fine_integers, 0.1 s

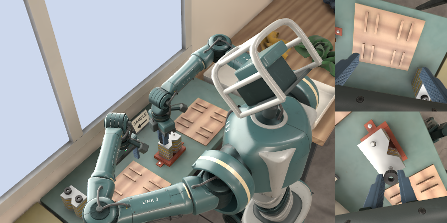R 402 34 121, 0 0 -100, -94 33 0, 24. L 397 242 177, 0 1 -100, 0 100 1, 110. Base. Camera -247 761 1220, 46 -54 -70, -79 -62 -4
40164,3357,12117,18165,-25629,28,2432,39685,24247,17681,-28,31412,129,11000,0,0,0

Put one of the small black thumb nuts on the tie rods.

39814,2680,11617,18610,-25308,28,1830,39682,24238,17686,-28,31412,133,11000,-1,2,0
